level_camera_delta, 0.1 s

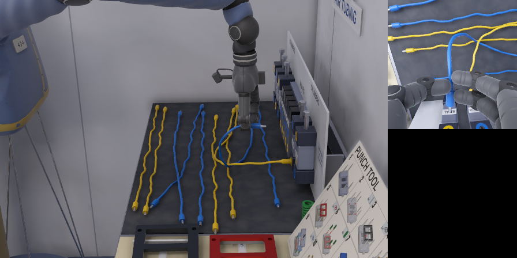R 124 631 1448, 4 100 -1, 19 0 98, 1, tips 0 -13 159, 15 8 160, -15 13 159. Base. Camera 821, -1 40 92, 100 3 0

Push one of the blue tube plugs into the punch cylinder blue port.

R512506528500485500499t500505497i500495497m500497499 B500500500
